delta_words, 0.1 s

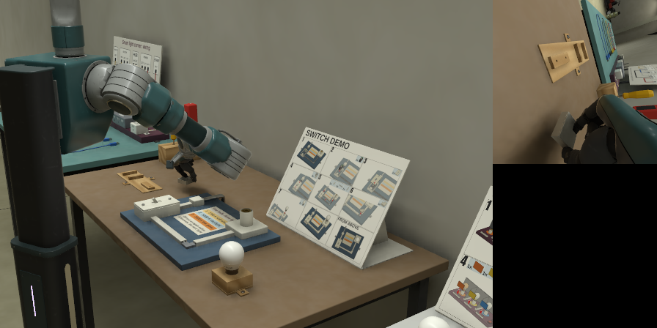R -203 663 1915, 34 87 37, -74 0 67, 10, tips 15 28 124, 15 62 126, 6 44 67, -10 40 59, -21 40 54. Base. Camera 688, 0 31 95, 100 1 0

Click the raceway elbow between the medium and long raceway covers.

R right 15 up 30 near 40 tipnear 1 ccw 3 close 10t502519493i503480493m500500497r500501498l500501498 B500500500
